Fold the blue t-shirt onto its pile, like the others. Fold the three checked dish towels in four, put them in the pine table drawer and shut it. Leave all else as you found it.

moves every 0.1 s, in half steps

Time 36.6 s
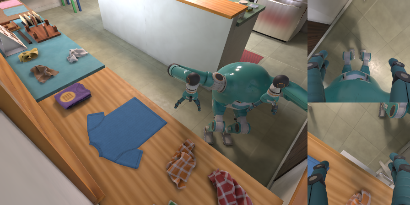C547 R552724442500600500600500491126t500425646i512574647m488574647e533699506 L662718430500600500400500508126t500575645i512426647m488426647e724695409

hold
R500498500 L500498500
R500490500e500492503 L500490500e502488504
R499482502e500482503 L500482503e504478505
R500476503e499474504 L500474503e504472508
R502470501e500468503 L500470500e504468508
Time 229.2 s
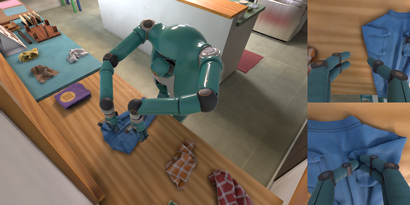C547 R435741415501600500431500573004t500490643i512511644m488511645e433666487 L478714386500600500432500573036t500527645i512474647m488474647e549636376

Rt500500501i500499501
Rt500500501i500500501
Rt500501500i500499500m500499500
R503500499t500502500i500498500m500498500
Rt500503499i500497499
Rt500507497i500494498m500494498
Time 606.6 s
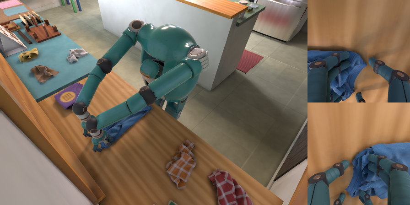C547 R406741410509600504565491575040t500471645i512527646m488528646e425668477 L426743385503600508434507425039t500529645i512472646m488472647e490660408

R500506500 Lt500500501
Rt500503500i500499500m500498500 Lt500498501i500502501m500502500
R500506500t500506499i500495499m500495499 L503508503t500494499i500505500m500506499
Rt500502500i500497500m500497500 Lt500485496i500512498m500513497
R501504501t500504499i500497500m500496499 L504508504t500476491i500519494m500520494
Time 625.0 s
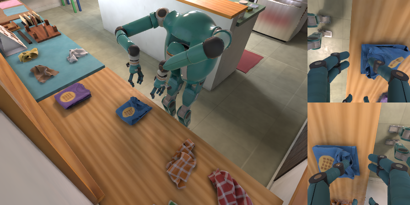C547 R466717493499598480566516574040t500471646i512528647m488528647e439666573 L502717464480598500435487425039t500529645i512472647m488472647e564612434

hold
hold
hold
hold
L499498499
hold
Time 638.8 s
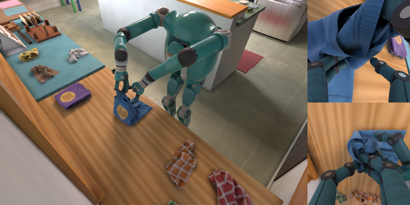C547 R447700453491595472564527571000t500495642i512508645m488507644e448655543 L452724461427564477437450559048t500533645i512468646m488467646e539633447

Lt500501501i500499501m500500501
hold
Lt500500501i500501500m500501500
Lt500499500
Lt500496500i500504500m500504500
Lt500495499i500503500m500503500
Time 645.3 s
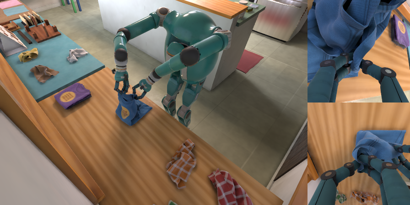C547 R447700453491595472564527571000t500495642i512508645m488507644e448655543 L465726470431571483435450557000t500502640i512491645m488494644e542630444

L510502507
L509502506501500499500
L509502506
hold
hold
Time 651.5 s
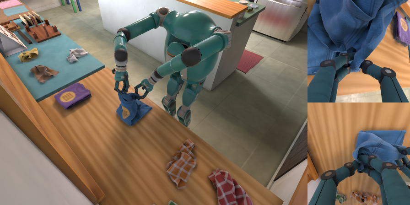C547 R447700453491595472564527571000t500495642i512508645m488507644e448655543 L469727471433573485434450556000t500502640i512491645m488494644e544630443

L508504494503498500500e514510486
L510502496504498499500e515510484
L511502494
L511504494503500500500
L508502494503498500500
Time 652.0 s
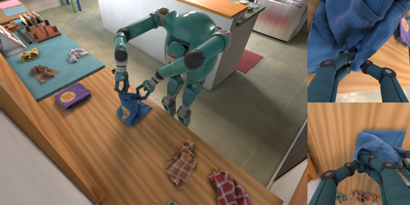C547 R447700453491595472564527571000t500495642i512508645m488507644e448655543 L472727470433573487433449554000t500502640i512491645m488494644e547632439

L510502496504498499500
L510504496e515510487
L510504496503500500500
L510502493504500499500
L510502496504498499500
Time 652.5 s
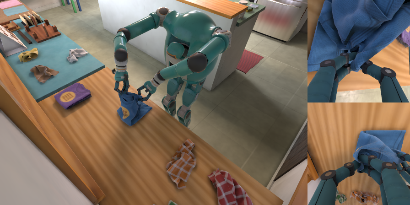C547 R447700453491595472564527571000t500495642i512508645m488507644e448655543 L474728469434574488432448552000t500502640i512491645m488494644e551634436

L510504496503498500500
L510504496503500500500e518512487
L511502494504500499500
L511502494504498499500
L510504496503498500500
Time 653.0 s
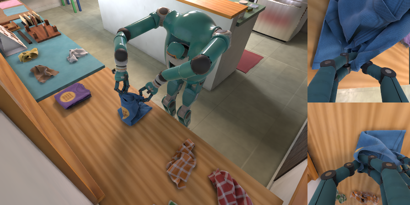C547 R447700453491595472564527571000t500495642i512508645m488507644e448655543 L477729467435575490431446549000t500502640i512491645m488494644e554635434

L507504496503500500500
hold
L501500499
hold
hold
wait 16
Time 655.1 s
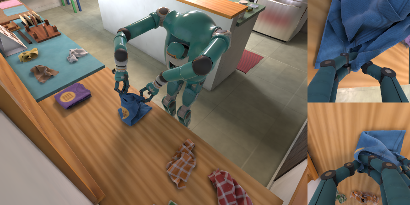C547 R447700453491595472564527571000t500495642i512508645m488507644e448655543 L478729467435575491431446548000t500502640i512491645m488494644e556636433

L480504480
L461506462500498500500e501514499
L461506462e506522494
L471504472t500485492i500518492m500515493e503516497
L486502483501500501500t500490495i500514494m500510495e500504500
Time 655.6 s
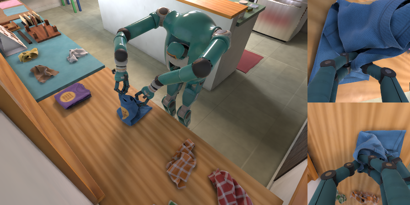C547 R447700453491596472564527571000t500495642i512508645m488507644e448655543 L470731459435575491431446548000t500502640i512491645m488494644e556639433

R500498500 Lt500492496i500512495m500509496
L501498499501498501500t500496499i500508497m500505498
L503500500501498499500t500506503i500500499m500497501
L503500500501498499500t500514504i500493501m500490502
Lt500514504i500495501m500492502
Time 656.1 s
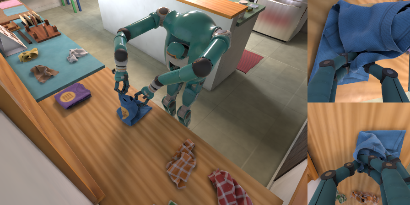C547 R447700453491595472564527571000t500495642i512508645m488507644e448655543 L470730458435575491430445546001t500508643i512489645m488491646e556638433

L503498500503500500500t500515502i500490501m500489501
Lt500506501i500495501m500495500
L503498500501498499500t500507500i500493500m500493500
L503498500503498497500t500504500
L503498500t500506500i500494500m500493500
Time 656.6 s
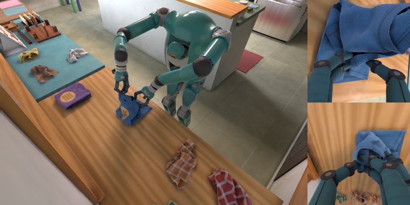C547 R447700453491595472564527571000t500495642i512508645m488507644e448655543 L471730459436576492429445544027t500523645i512479646m488478647e556637433

L506498500503498500500m500496500
L514494503511490500500t500504500i500495500m500496500
L521488504520480497500t500503500i500496500m500496500
L531482505524476498500
L540476508524476498500t500503500i500497500m500497500
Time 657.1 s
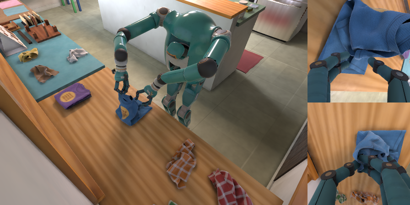C547 R447700453491595472564527571000t500495642i512508645m488507644e448655543 L477727460438578494423441525039t500528645i512473647m488472647e561637430

L547474506524476498500e545488480
L547474504523476500500t500503500i500497500m500497500e546486481
L540476499523476500500m500498500
L531480497524476498500
L523486491527476498500
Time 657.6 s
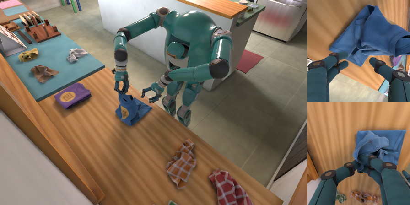C547 R447700453491595472564527571000t500495642i512508645m488507644e448655543 L488720460439579498421439493045t500532645i512470647m488470647e573634425

L515488487528474500500
L512490484527474501500
L511490483527474501500
L510492481528472500500e528498494
L510494481528472500500e524498495
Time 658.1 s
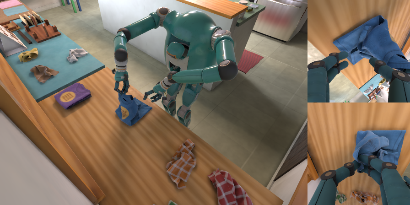C547 R447700453491595472564527571000t500495642i512508645m488507644e448655543 L491718455439579503427446458045t500532645i512469647m488470647e583635423

L507494482528472500500
L505494480528474500500
L502494477527474501500
L500498477525474500500
L498500487516484498500
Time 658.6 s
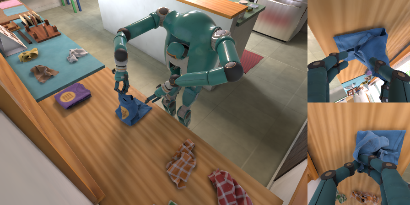C547 R447700453491595472564527571000t500495642i512508645m488507644e448655543 L492717450438578507441460430045t500532645i512469647m488470647e589636421

hold
L500500500
hold
L500500500501498501500
L496498504506488503500
L493496507511478503500
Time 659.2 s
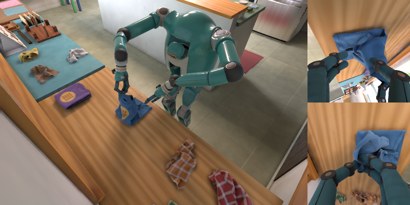C547 R447700453491595472564527571000t500495642i512508645m488507644e448655543 L491716450437577507445461427045t500532645i512469647m488470647e590638421

L490494510516472504500e501524499
L487494510516470504500
L487496510516472504500
L486496509516472504500t500499500i500501500m500501500
L485496510516472504500
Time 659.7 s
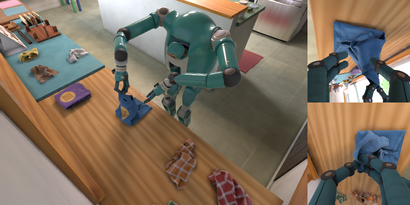C547 R447700453491595472564527571000t500495642i512508645m488507644e448655543 L488715452433574500468471410045t500532645i512469647m488470647e589646421

L483498512514472503500
L482498510514472503500e482528505
L479498510514472505500t500499500m500501500e480526506
L479500510514472505500
L479500510516472504500
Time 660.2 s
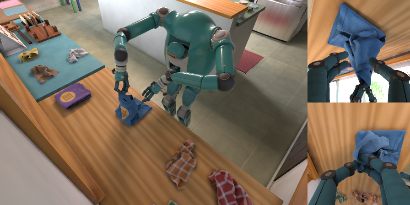C547 R447700453491595472564527571000t500495642i512508645m488507644e448655543 L483714455431572492494484401043t500530645i512470647m488471647e585654423

L478500512516470504500
L476498510514470503500i500501500
L476500510514472503500
L475500509514472505500
L472504509514472505500e473552522
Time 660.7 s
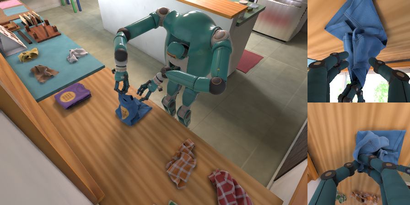C547 R447700453491595472564527571000t500495642i512508645m488507644e448655543 L476714458432572484521499402042t500530645i512471647m488471647e577663426

L466508509513472507500e471566530
L462516508511472508500e469572537
L456518499509472508500e468570541
L450524485504482504500e471554539
L447526477501494501500
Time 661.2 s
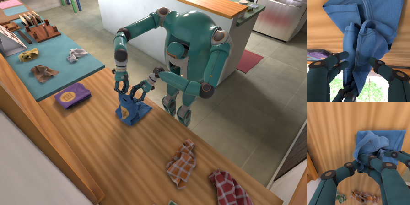C547 R447700453491595472564527571000t500495642i512508645m488507644e448655543 L465719457433570475544510411042t500530645i512471647m488471647e569680435

L464516482
hold
hold
hold
hold
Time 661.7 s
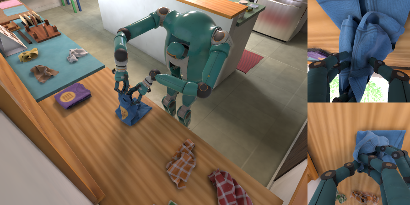C547 R447700453491595472564527571000t500495642i512508645m488507644e448655543 L461721455433570475544510411042t500530645i512471647m488471647e567681437

hold
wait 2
L494502500
L492504500501502501500t500491498i500507499m500507499
L493502499t500480494i500515496m500515496
Lt500471488i500523492m500523492
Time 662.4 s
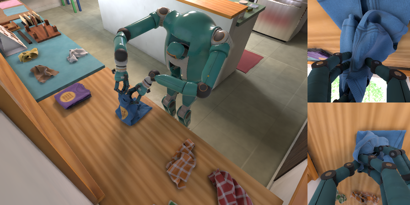C547 R447700453491595472564527571000t500495642i512508645m488507644e448655543 L460721455432570476543510410018t500517642i512481644m488481644e566681437

L500500500t500476490i500520493m500520493
Lt500490497i500511498m500511498
Lt500502504i500502502m500502502
Lt500504504i500500502m500500502
Lt500506504i500497502m500498502
Lt500510505i500493503m500493503
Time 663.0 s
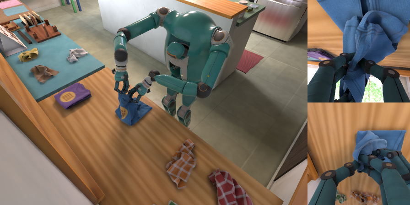C547 R447700453491595472564527571000t500495642i512508645m488507644e448655543 L460721455432569476543510410000t500508641i512491643m488491644e566681437

Lt500512504i500491503m500491503
Lt500509503i500492502m500492502
hold
Li500499501m500499501
Lt500492497i500506498m500507498
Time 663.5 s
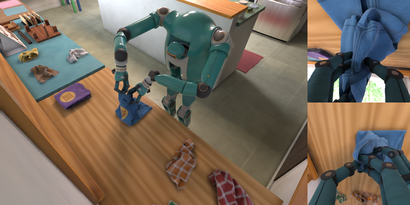C547 R447700453491595472564527571000t500495642i512508645m488507644e448655543 L460721455432569476543511410020t500519645i512482647m488482647e566681437

Lt500483493i500514495m500514495
Lt500476488i500519492m500519492
Lt500480490i500517493m500517493
Li500513495m500513495
Lt500485492m500514494
Lt500483491i500514494m500515493
Li500515494m500515493
Lt500482490i500515493m500516492
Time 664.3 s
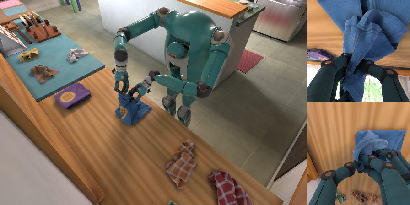C547 R447700453491595472564527571000t500495642i512508645m488507644e448655543 L460721455432569476543510410000t500505641i512494644m488493644e566681437

Li500516492m500517492
Lt500482489
hold
Lt500481489
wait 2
L508494489493510493500i500517492m500518491
R500502500499500499500 L515488476488522486500
L518486470487528485500
R500504500497500500500 L519488471486528483500
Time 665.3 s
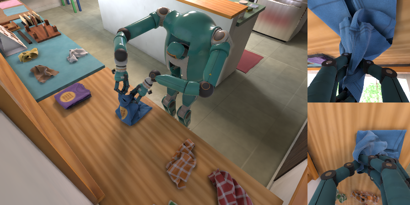C547 R447700453491595471565527571000t500495642i512508645m488507644e448655544 L462719451435573480531501405000t500505641i512494644m488493644e568675433

R500504500497500500500 L518486473484528485500
L514484474484526485500t500480488
R500502500499500499500 L512486476486526483500
L510486479487528485500i500517491e500452486
R500500500497500500500 L508484477487528485500
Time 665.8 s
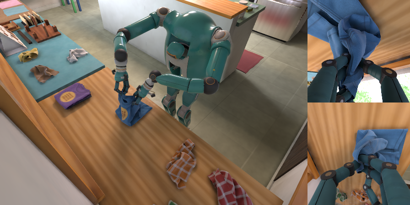C547 R447701453492595469565528571000t500495642i512508645m488507644e447656545 L466716444441580485505485401000t500504641i512494644m488493644e570663428

L507482479488526486500
R497500500497500500500 L507482482488526486500
L505482480488528486500
R499500499497500500500 L505482480488528486500
R499498499 L505482480488526486500
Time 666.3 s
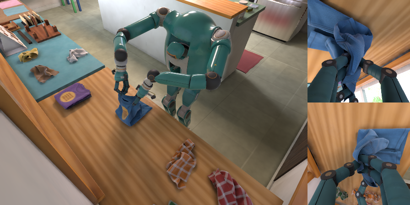C547 R447701453492594467565530570000t500495642i512508645m488507644e447657546 L468711439449586490477475406000t500504641i512494644m488493644e570654427

L503480483488526486500
R499498499497500500500 L501480482490526485500
R499498499 L500480483490528485500
R497498500 L498478484488528486500
R499498499497500500500 L497478486488526486500m500519491
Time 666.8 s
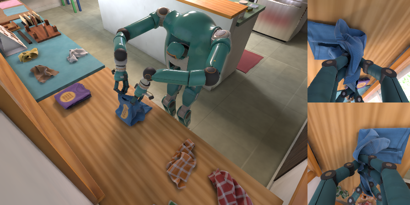C547 R446701453492593465565531570000t500495642i512508645m488507644e447657546 L469706434459591493450471418000t500504641i512494644m488493644e566647428

R497498497 L496478487490524487500
L497486492494516492500
Li500517491
hold
hold
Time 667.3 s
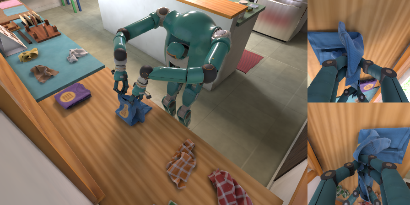C547 R446700452492593464565532569000t500495642i512508645m488507644e446657547 L468703433464593493439471426000t500504641i512495644m488494645e563645429

hold
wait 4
R496504507 L496504507503488503500
R490510513499500501500 L490508516507476504500
R489514517 L489510520510472504500
R492514517499500501500 L492510520511472505500
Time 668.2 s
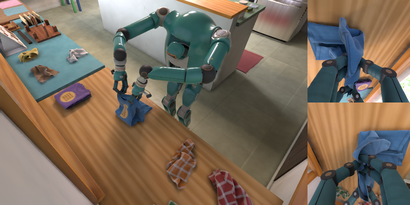C547 R445702455491593464564533569000t500495642i512508645m488507644e445658549 L467704435463593492451473417000t500504642i512495644m488494645e562646429

R493512516497500503500 L495512520511472505500
R497516514 L499514518510472504500
R499516513 L503514517510472504500
R503516511497500500500 L507514513510474504500
R507518513496500504500 L510516513504484504500
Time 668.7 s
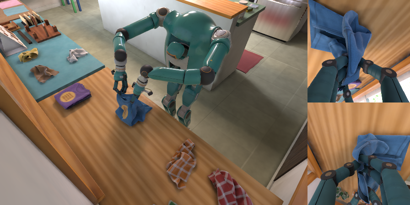C547 R444706458490592462564536568000t500495642i512508645m488507644e443661554 L467708440461592491476480405000t500504641i512495644m488494645e562649430

R512520514494500506500 L514518514497494506500
R517522517494502506500 L519520518493500507500e517504491
R522524521494502506500 L522522521493502507500
R523522522493500507500 L524526521493502507500
R524522524493500507500 L526526522494502506500
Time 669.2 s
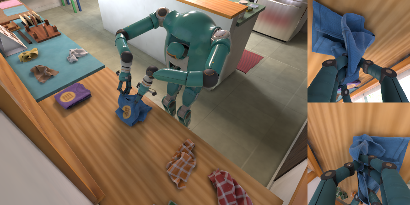C547 R449712463484589457562543566000t500495642i512508645m488507644e442666561 L472713445455588486479474406000t500504641i512495644m488494645e567652428

R524526524494502506500 L524526524494502506500
R523526522494502506500 L526526522492502506500
R522524521494502506500 L524524521489506503500
R522524521494502506500 L523524519487510502500
R521526518494500506500 L523524519486512503500
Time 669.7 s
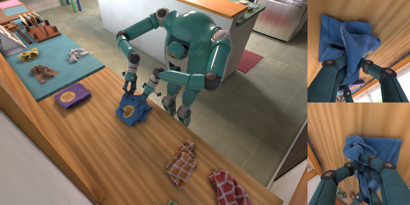C547 R455719469478585452560550562000t500495642i512508645m488507644e442672567 L478720450451585480476465409000t500504641i512495644m488494645e570656427

R523526517496500507500 L524524518484514502500
R523524517496502507500 L526526517486514500500e507508498
R523526517496502507500 L526524517484514502500e507508498
R523528517494502506500 L526526517484514502500e508514500
R523528517494502506500 L526528517486512500500e509518503
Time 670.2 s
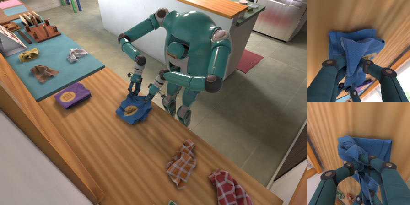C547 R461726473473581449557557559000t500495642i512508644m488507644e444678570 L485727455447581475465452419000t500504641i512495644m488494645e573660426

R521532515496500507500 L526530517486512500500e506518503
R520534514497500506500 L523530517484514499500
R520538517497502506500 L524534515483514497500
R517532514497502506500 L521530515484512499500
R511522508499502504500e506512503 L513518510492508500500
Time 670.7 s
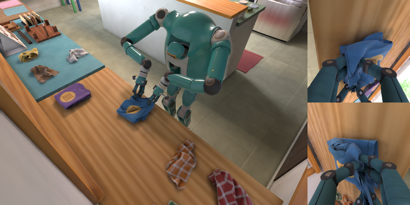C547 R467735477468578446554562557000t500495642i512508644m488507644e447686572 L491735459444577470456442432000t500504641i512495644m488494645e574665428

L506506503
R500500500
hold
hold
R490492510 L489492509499500499500
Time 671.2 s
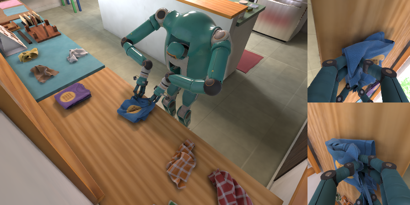C547 R467735478467577446554562556000t500495642i512508644m488507644e447686572 L491736460444577470455441433000t500504641i512495644m488494645e574666428

R479484519 L479484519
R476484522501500499500 L478484520501500499500
R483490517 L482490516
R489494511501500499500 L487492510500500497500
R493500507 L493496507
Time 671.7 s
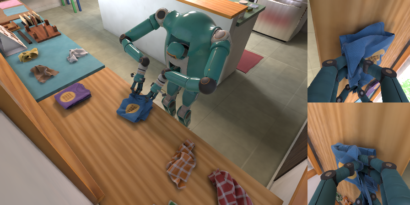C547 R462732482468578447555561557000t500495642i512507644m488507644e444682578 L487732464446578470454442433000t500504641i512495644m488494645e568665430

R500508503 L500506503e494498503
R504514501 L507516501
R507518498499500501500 L508518500500500503500
R508518500t500519489i500484492m500484492 L510518501
Rt500513493i500488495m500489495 L507510501500500500500t500486493i500512495m500513494
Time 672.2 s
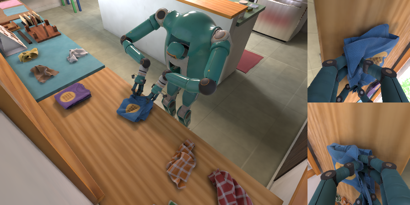C547 R464736483467578446554562557000t500495642i512508645m488507644e446685578 L488736464445578470454442433000t500504641i512495644m488494645e568667430

R501502501503500500500t500511495i500490496m500490496 L504502501500500497500t500500501i500500499m500501499
R501500501504500499500t500506497i500494497m500494498 L504498501501500496500t500510503i500492502m500493501
R501498501t500496501i500502500m500502500 Lt500512503i500491502m500492501
R501496501503500497500t500488503i500509502m500509502 L501496501503500497500t500515503i500488502m500489501
R501496501i500508502m500508502 L500496503503500497500t500507502i500494501m500494501
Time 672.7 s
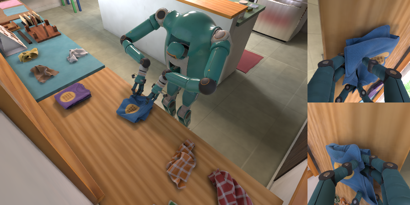C547 R464736483469580449555559558007t500488644i512512646m488512646e446684577 L489736465447580471453444432016t500518645i512484647m488484646e568667430

R501496501504500499500t500487502i500511501m500511501 L500496503503500497500t500506500i500494500m500494500
R503496503504500499500t500494501i500505501m500505501 L501496501501500496500i500496500m500496500
R501496501503500497500t500493500i500507500m500507500 L501496501501500496500t500505500i500495500m500495500
R501496504503500497500t500496500i500504500 L501496504503500497500i500496500m500496500
R501496504503500497500t500494500i500507500m500507500 L501496504503500497500t500505500i500494500m500494500
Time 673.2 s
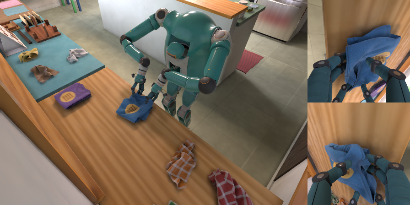C547 R465735484470582451557557560028t500477645i512522647m488522646e445683577 L489735466450582473451447431029t500524646i512478647m488478646e568665430

R504498504504500496500i500505500 L504496504501500496500i500496500m500496500
R509498508510498493500 L509498508507500490500
R513496513515498490500 L513498515511500486500
R517496520518498487500e493482487 L517496520511500483500e490478499
R523498525518500487500e493484490 L523498525511502480500
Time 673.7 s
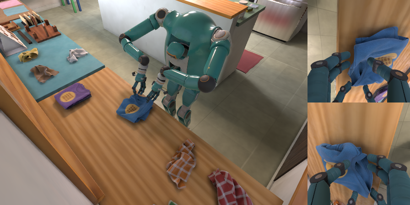C547 R468734488478589461560544567036t500473645i512526647m488526647e444680575 L493734469460589479445458427035t500527645i512474647m488474646e566662430

R524498529518500487500 L526498528514502480500
R524498527517498486500 L526498528512500481500
R516496521517498486500 L520496520512500481500
R509496517518500487500t500499500 L513494513512502481500t500501500i500499500m500499500
R496486513517500488500 L508486497511502486500
